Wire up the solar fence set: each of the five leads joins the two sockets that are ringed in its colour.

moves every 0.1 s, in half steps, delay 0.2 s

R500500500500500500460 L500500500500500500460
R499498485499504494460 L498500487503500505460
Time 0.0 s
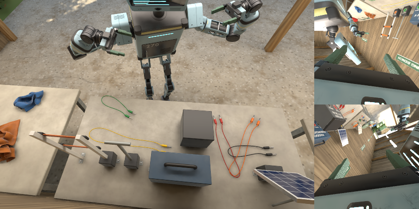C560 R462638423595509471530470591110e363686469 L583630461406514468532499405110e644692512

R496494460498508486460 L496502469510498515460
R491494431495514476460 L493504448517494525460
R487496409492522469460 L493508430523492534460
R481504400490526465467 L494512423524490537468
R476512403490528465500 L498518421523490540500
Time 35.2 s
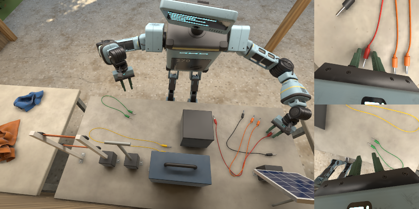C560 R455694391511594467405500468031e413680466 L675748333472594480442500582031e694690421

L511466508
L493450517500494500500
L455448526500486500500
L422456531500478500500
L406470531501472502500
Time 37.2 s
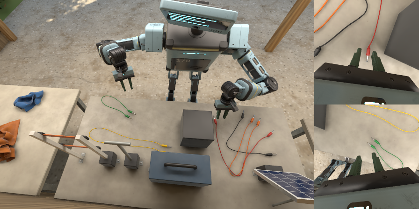C560 R455694391511594467405500468031e413680466 L596731358500594465400500500031e669703397

L495508503500496500500e499492494
Le503490496
hold
hold
L504522498
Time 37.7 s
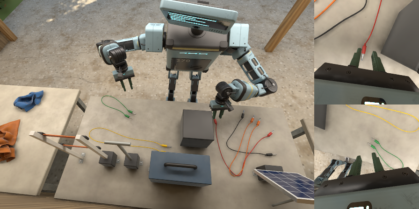C560 R455694391511594467405500468031e413680466 L592734359502594465400500494031e665701393

L507542497501498502500
L509554496
L507554497500498500500
L504544498
L502530499
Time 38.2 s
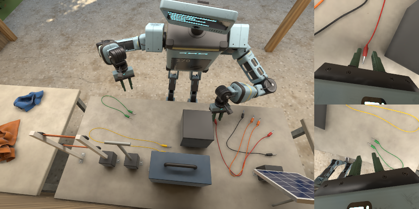C560 R455694391511594467405500468031e413680466 L594741359502594465400499493031e666704395

L500516500
L500506500
hold
hold
L500504500500500500469
hold
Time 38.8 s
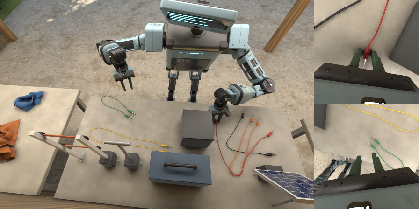C560 R455694391511594467405500468031e413680466 L594748359502594465400500492031e667707397

hold
hold
L497498499
L497488499
L499470498
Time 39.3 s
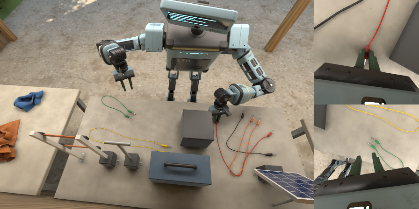C560 R455694391511594467405500468031e413680466 L594748359503594465400500492013e667707397

L504452498
L515438495500502500500e513464490
L534426488500506500500
L556428482501508502500
L571444477501510502500
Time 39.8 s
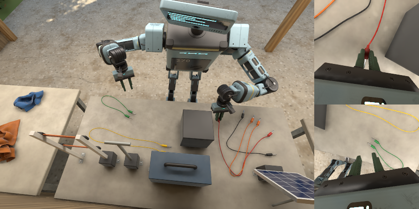C560 R455694391511594467405500468031e413680466 L597736358502594465400500494013e668703395

L584468476500512500500
L590492475499514498500
L593508476500514500500
L593514478500514500500
L585528477500512500500
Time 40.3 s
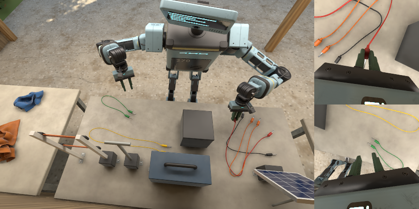C560 R455694391511594467405500468031e413680466 L618727351498594465400500505013e684692405

L567552482499510498500
L545568487499506498500
L522568494
L505558497e500510504
L499544498e497508499
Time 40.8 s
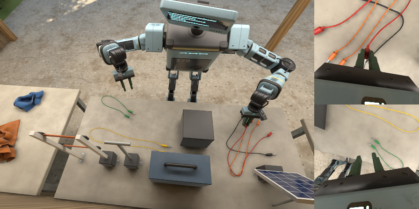C560 R455694391511594467405500468031e413680466 L636740347495594466401500514013e694688419

L500526500
L500514500
L500508500
hold
hold
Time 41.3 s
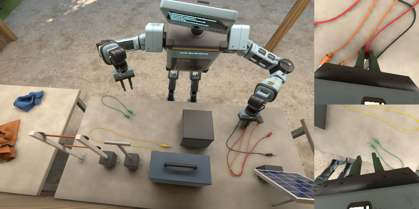C560 R455694391511594467405500468031e413680466 L636748347495594466401500514013e693690420

L500500500500502500518
hold
hold
hold
L501496502
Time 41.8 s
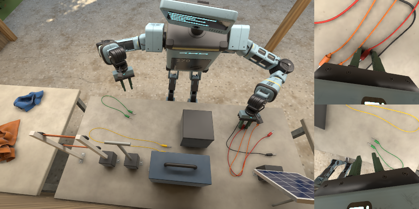C560 R455694391511594467405500468031e413680466 L636749347495594466401500515031e693690420

L502478508
L499456516
L483438530
L463432540500498500500
L445436544501496502500
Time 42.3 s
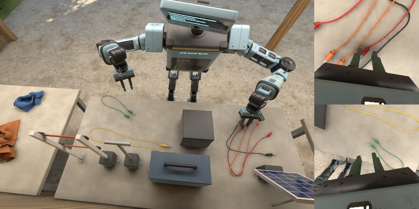C560 R455694391511594467405500468031e413680466 L636742349495594466401500515031e695688421

L435444544503498501500
L428448543502498499500
L427454542502498499500e462510443
L434462538
L447468532503498501500
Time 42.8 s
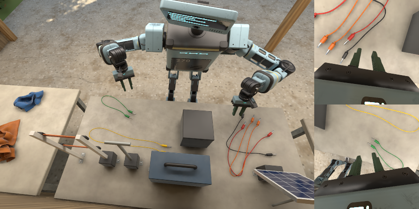C560 R455694391511594467405500468031e413680466 L619725361495594466401500513031e691688415

L460476523
L474484515
L487494506
L496498500
hold
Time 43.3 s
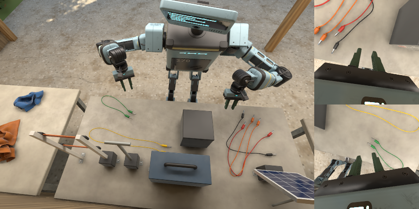C560 R455694391511594467405500468031e413680466 L608718368496594467401499511031e683689403

L500500500
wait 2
R516508483497494499469 L478502506497498499469
R532518465495490498500 L452506512494496501500e463502464
R546530447492484497500 L429512518489494501500e448490447
R558540435489480496500 L417516526489492501500e431480435
